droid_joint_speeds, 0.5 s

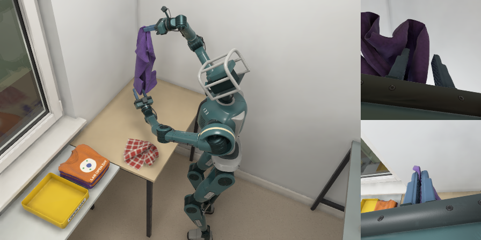R joints 125 47 -63 92 -116 97 45, 507 -287 709, 92 -11 -38, -14 -99 -4, 5. L joints 71 -16 -115 47 -76 -55 -15, 557 -264 284, 53 -72 45, 81 59 0, 41. Torso joints 450. Base. Camera 191 1342 1649, 3 -71 -70, -99 -12 7

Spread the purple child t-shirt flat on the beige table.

[0.00, 0.00, 0.00, 0.00, 0.00, 0.00, 0.00, 0.94, 0.01, -0.03, 0.00, -0.05, -0.01, 0.02, 0.04, 0.71, 0.000, 0.000, 0.000, 0.000]
